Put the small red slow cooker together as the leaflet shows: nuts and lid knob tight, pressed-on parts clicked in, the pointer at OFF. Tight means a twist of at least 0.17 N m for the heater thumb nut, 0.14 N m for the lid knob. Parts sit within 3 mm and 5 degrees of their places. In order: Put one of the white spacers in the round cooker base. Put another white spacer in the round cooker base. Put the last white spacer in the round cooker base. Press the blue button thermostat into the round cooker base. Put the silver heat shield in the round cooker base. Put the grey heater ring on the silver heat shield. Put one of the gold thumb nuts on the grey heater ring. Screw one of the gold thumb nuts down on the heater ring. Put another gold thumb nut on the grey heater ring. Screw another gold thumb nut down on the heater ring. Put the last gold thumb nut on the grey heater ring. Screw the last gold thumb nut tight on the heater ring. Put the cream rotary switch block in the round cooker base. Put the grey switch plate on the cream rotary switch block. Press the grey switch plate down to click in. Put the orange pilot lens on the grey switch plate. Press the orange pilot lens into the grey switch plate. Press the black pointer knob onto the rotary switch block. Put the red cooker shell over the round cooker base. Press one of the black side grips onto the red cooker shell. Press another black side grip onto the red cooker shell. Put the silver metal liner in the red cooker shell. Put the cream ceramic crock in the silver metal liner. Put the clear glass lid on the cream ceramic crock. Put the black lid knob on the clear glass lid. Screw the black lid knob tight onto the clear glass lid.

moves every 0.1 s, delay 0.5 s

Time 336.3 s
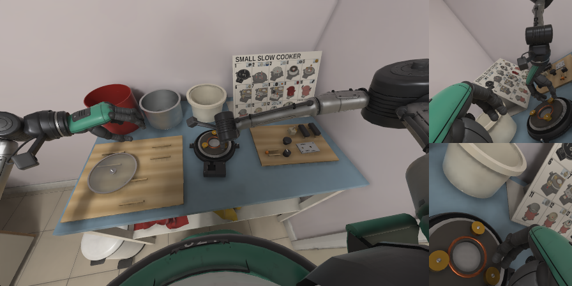C552 R513614342499600501528500596030t515524624i524569625m507569625r490540566l479539559e586537307 L442580323551582528428558462046t515484625i524423625m506423625r490460566l479461560e396586227 E491548

hold
R499500500t500504500i500495500m500495500
R498499500
Ri500495500m500495500
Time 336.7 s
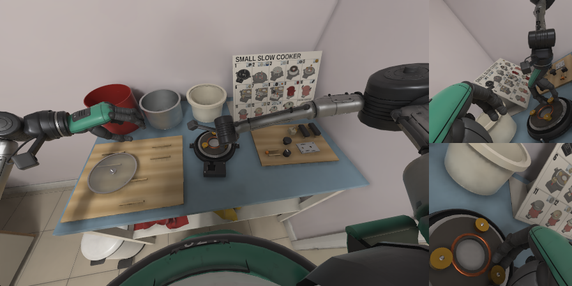C552 R513616342499600501528500596030t515524624i524569625m507569625r490540566l479539559e585538307 L442580323551582528428558462046t515484625i524423625m506423625r490460566l479461560e396586227 E491548

Rt500503500i500499499m500495500
R499500499t500503500m500495500
Ri500496499m500498499
Rt501513496i499491498m499493496r500500498l500501499
Rt502524492i498487497m499487494r500500497l501500497
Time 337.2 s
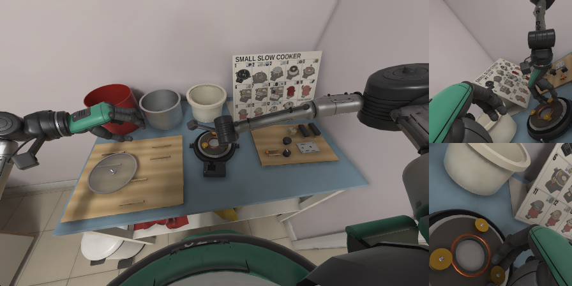C552 R512616342499600501528500596023t515527624i524566626m507564625r490540566l479539559e585538307 L442580323551582528428558461046t515484625i524423625m506423625r490460566l479461560e396586226 E491548

Rt502523492m499486494l501501497
Rt501516495i499493498m500489496r500500497
Rr500500497l501501498
Rl500500498
Rr500501497l500500498
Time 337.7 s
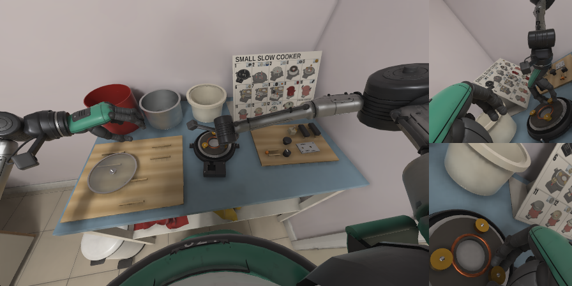C552 R512616342499600501528500596017t515531624i523562624m506564625r490540564l479539558e585538307 L442580323551582528428558461046t515484625i524423625m506423625r490460566l479461560e396586226 E491548

hold
Rm499489495r500501497l500501498
hold
hold
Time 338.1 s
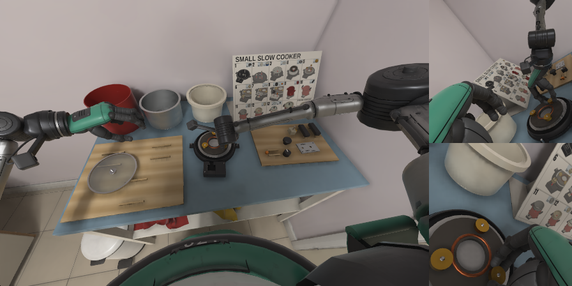C552 R512616342499600501528500596017t515531624i523561625m506564625r490540560l479540554e585538307 L442580323551582528428558462046t515484625i524423625m506423625r490460566l479461560e396586226 E491548

Rr500501498l500501499
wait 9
R500500499500506500500e493499503
R499500500500513500500
R499500500500515499500
R499500500500514499500t502519493i499492497m500488495r500501500
R500499500500509500500t504522492i498491497m500487494
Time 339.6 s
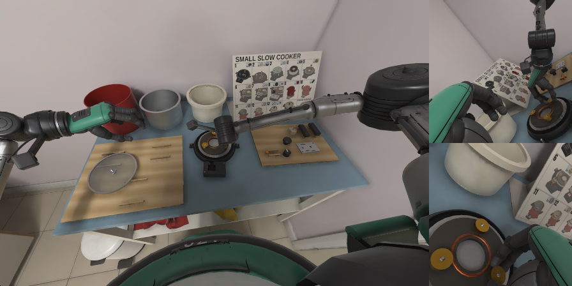C552 R512616342499600501528500596017t515531624i523561625m506563625r490542556l478541551e585538307 L442580323551582528428558462046t515484625i524423625m506423625r490460566l479461560e396586226 E491548

Rt505524490i498490496m500485493
hold
hold
R500499500500504500500t506524491
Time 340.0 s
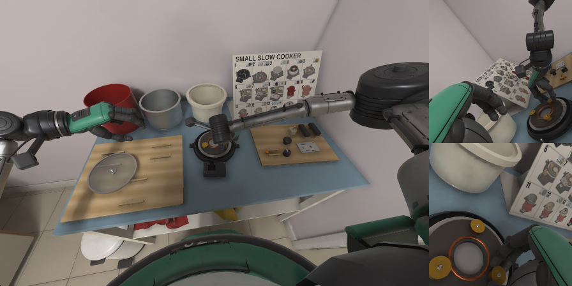C552 R512616342500600501544499590016t513531624i524561624m506564625r490542556l478541551e580539309 L442580323551582528428558461046t515484625i524423625m506423625r490460566l479461560e396586226 E491548

R500499500500508500500
R500499500500510500500
R499500499500509500500
R500500499500505500500t508525491
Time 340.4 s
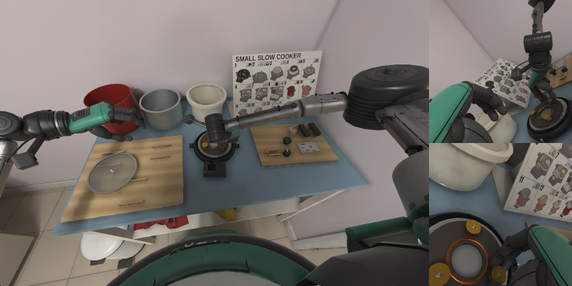C552 R512616342500600501548499587016t513531623i524560624m507564625r490543556l478541551e579540309 L442580323551582528428558462046t515484625i524423625m506423625r490460566l479461560e396586226 E491548

R500499499500502500500
Rt510524491m498484493
hold
R500499500500501500500
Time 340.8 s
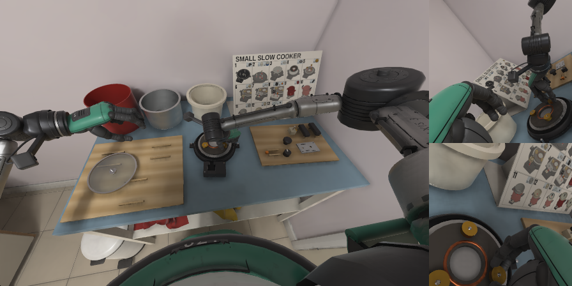C552 R512616342500600501559499581016t511531623i524560624m507564625r490543556l478541551e577541310 L442580323551582528428558461046t515484625i524423625m506423625r490460566l479461560e396586226 E491548

R500499500500504500500e496498501
R500499500500508500500t511524491e493499502
R500500500500510500500
R500500499500509500500t502522491
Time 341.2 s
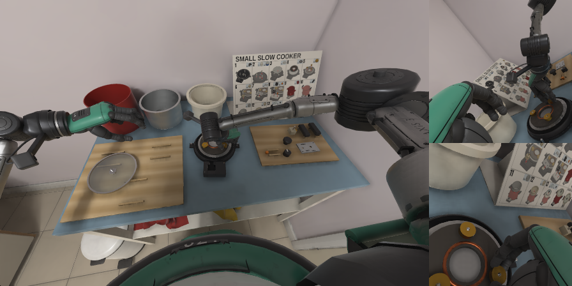C552 R512616342500600501560499580016t512531623i524560624m506564625r490543556l478541551e577542310 L442580323551582528428558461046t515484625i524423625m506423625r490460566l479461560e396586226 E491548

R500499498500505500500t494516493i499492498m500485494
R499498498500502500500t493508497i499493499
Rm500490496
Rt495509496i499489496m500490496
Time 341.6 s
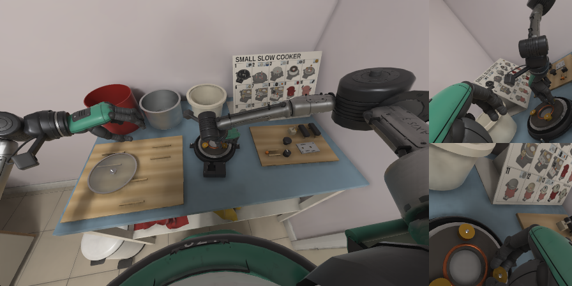C552 R512616342500600501567499574004t525541621i523556623m505563625r490543556l478541551e574542311 L442580323551582528428558461046t515484625i524423625m506423625r490460566l479461560e396586226 E491548

Rt496510496m500490496
R499498499i498487495m500490496
R499492500t497511495l500500499
R498487500t497511495i497486495m500492496
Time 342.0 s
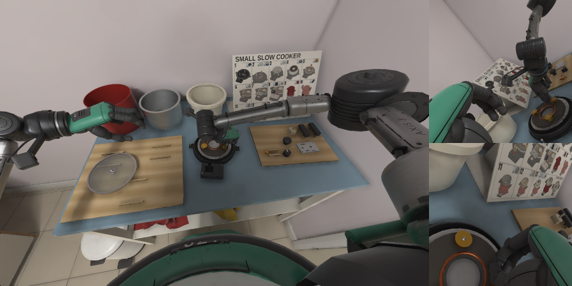C552 R512616342500600501571499570000t523549618i522556624m505555623r490543556l478541551e573542311 L442580323551582528428558461046t515484625i524423625m506423625r490460566l479461560e396586226 E491548

hold
R500497500t497511495i498484494m500497499
hold
R500500499500498500500t494484506i501502500m501516507r500497510l501498509
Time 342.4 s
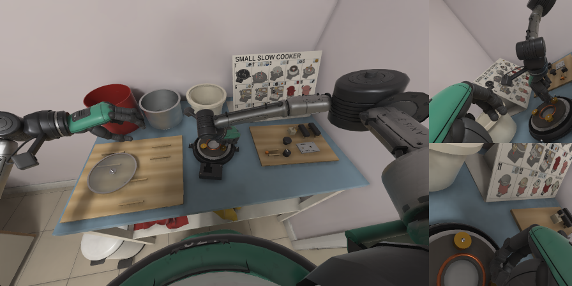C552 R512615343500600501571499570000t521550618i523557625m505549622r490543556l478541551e574542311 L442580323551582528428558461046t515484625i524423625m506423625r490460566l479461560e396586226 E491548

R498499494500486500500t494478505i500509500m501522506
R496498489500472500500t495475504i501513501m501523505
R498498490500464500500i500511501r500500502e527489492
R500499494500464500500i500505500e529488490
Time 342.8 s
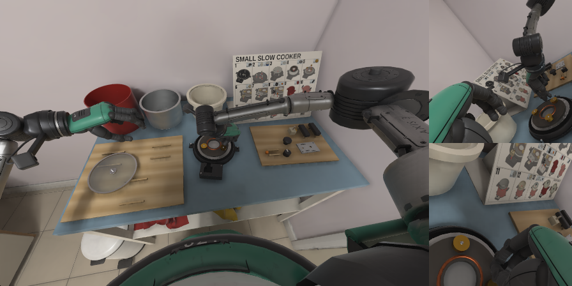C552 R512612343500600501571499571000t520550619i523557625m505543619r490543556l478541550e574541311 L442580323551582528428558462046t515484625i524423625m506423625r490460566l479461560e396586227 E491548

R500500498500476500500e519491493
R500500500t500500501
hold
hold
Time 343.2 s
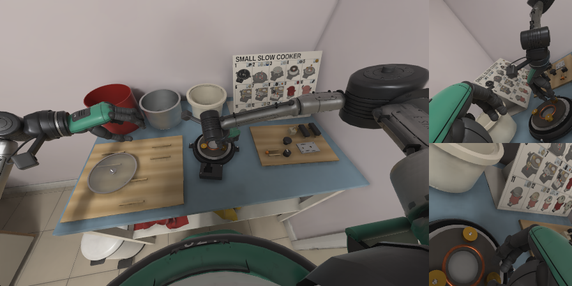C552 R511612339500600501542499591027t515526624i524568626m506568625r490540566l479539559e581538309 L442580323551581528428558462046t515484625i524423625m506423625r490460566l479461560e396586227 E491548

R500503500
R501507499499500501500
R501509499
R500508500
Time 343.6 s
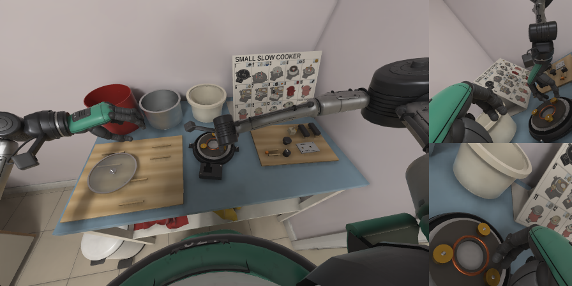C552 R511612339500600501522499598031t515524625i524570626m506569626r490540566l479539559e585536307 L442580323551582528428558461046t515484625i524423625m506423625r490460566l479461560e396586226 E491548

hold
R500501500
hold
hold
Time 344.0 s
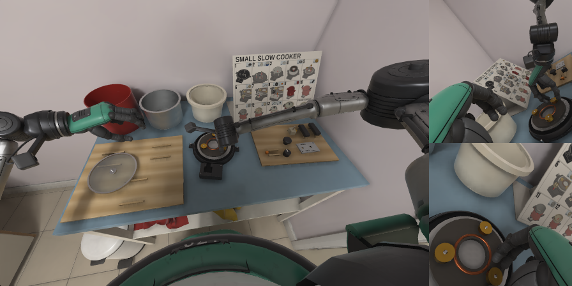C552 R511615339499600500522500598030t515524625i524570626m506569626r490540566l479539559e586537307 L442580323551582528428558462046t515484625i524423625m506423625r490460566l479461560e396586227 E491548

Rt500506500i500495500m500495500
hold
Rt500506500i500494500m500494500
R500501499t500501500i500494500m500494500
Ri500494500m500499500
Ri500494499
